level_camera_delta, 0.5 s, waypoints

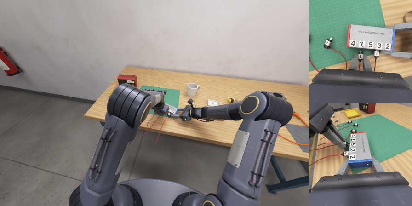R 147 617 520, -71 53 47, 55 0 84, 61. L 50 605 509, 18 94 29, 85 0 -53, 14. Camera 636, 0 71 71, 100 0 0

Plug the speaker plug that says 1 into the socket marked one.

R500500500500500500490 L503500504500499500486
